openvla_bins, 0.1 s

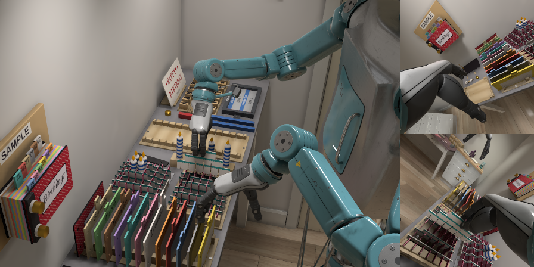R 1 48 1421, -5 87 49, -27 46 -85, 0, tips 15 41 125, 24 53 126, 6 54 125. L 62 169 1068, -3 82 57, 100 2 2, 96, tips 15 12 123, 21 -106 124, 4 -106 125. Base. Camera 1016, 3 -82 -57

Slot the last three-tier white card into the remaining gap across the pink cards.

128 129 129 128 128 128 0 128 128 128 128 128 128 128 128 128 128 128 128 128 128 128 255 128 128 128 128 128 128 128 128 128 128 128 128
